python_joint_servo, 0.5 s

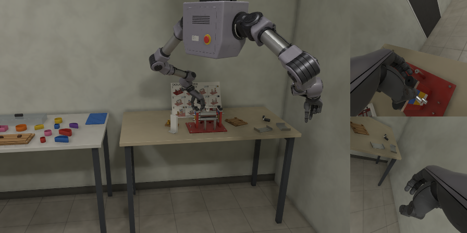R joints -45 62 126 27 -32 25, 321 -385 312, 0 0 -100, 94 34 0, 36, tips 15 21 125, 23 72 126, 5 72 125, -11 40 66, -27 38 59. L joints -25 43 96 79 -54 -73, 272 410 164, -1 1 -100, -51 86 1, 35, tips 15 -22 124, 23 -72 125, 5 -72 125, -11 -41 62, -27 -38 57. Torso joints 762. Base. Camera -1059 -1082 822, 57 75 -34, 80 -60 0
right.servo_j([-0.785, 1.083, 2.195, 0.469, -0.566, 0.431])
right.gripper.move(0.036)
right.move_thumb(0.015, 0.021, 0.125)
right.move_index(0.023, 0.072, 0.126)
right.move_middle(0.005, 0.072, 0.125)
right.move_ring(-0.011, 0.040, 0.066)
right.move_little(-0.027, 0.038, 0.059)
left.servo_j([-0.438, 0.754, 1.682, 1.374, -0.936, -1.276])
left.gripper.move(0.035)
left.move_thumb(0.015, -0.022, 0.124)
left.move_index(0.023, -0.072, 0.125)
left.move_middle(0.005, -0.072, 0.125)
left.move_ring(-0.011, -0.041, 0.062)
left.move_little(-0.027, -0.038, 0.057)
torso.move(0.762)
base.move(0.000, 0.000, 0.000)

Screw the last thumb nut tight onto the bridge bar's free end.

right.servo_j([-0.785, 1.082, 2.196, 0.466, -0.567, 0.432])
right.move_ring(-0.012, 0.040, 0.066)
left.servo_j([-0.627, 0.505, 1.813, 0.365, -0.516, 0.109])
left.move_thumb(0.015, -0.021, 0.124)
left.move_ring(-0.012, -0.040, 0.066)
left.move_little(-0.027, -0.038, 0.058)
